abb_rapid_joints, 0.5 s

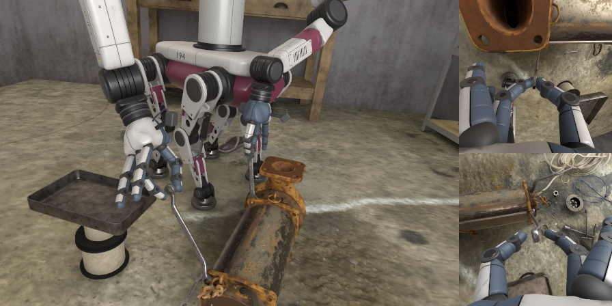R joints 65 69 66 81 -71 35 59, 429 -518 343, 62 4 -79, 25 -96 15, 29, tips 0 -24 145, 23 103 129, 0 23 147, -23 103 129. L joints 67 -11 74 62 31 57 25, 359 -179 313, 2 -19 -98, 32 -93 19, 0, tips 0 6 144, 23 -86 142, 0 -6 145, -23 -80 144. Torso joints 10. Camera 851 -818 660, -61 68 -41, 72 69 7
T_ROB_R: MoveAbsJ [65.2,69.1,66.4,80.7,-71.3,35.5,58.9], vmax, fine, tool0;
T_ROB_R: g_MoveTo 29.3;
T_ROB_R: Set_thumb [0.0,-24.3,144.6];
T_ROB_R: Set_index [23.0,102.5,129.0];
T_ROB_R: Set_middle [0.0,22.8,146.8];
T_ROB_R: Set_ring [-23.0,102.6,129.1];
T_ROB_L: MoveAbsJ [67.2,-10.7,73.6,62.1,30.9,56.5,24.8], vmax, fine, tool0;
T_ROB_L: g_MoveTo 0.0;
T_ROB_L: Set_thumb [0.0,6.4,143.8];
T_ROB_L: Set_index [23.0,-85.7,141.9];
T_ROB_L: Set_middle [0.0,-5.5,145.2];
T_ROB_L: Set_ring [-23.0,-79.6,144.5];
Set_torso [9.5];

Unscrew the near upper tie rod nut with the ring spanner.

T_ROB_R: MoveAbsJ [65.2,69.1,66.3,80.8,-71.1,35.6,58.6], vmax, fine, tool0;
T_ROB_R: g_MoveTo 16.4;
T_ROB_R: Set_thumb [0.0,-17.8,145.0];
T_ROB_R: Set_index [23.0,102.6,128.9];
T_ROB_R: Set_middle [0.0,14.9,146.9];
T_ROB_R: Set_ring [-23.0,102.7,129.0];
T_ROB_L: Set_thumb [0.0,-6.5,137.7];
T_ROB_L: Set_index [23.0,-84.4,142.6];
T_ROB_L: Set_middle [0.0,14.8,134.2];
T_ROB_L: Set_ring [-23.0,-78.6,145.1];
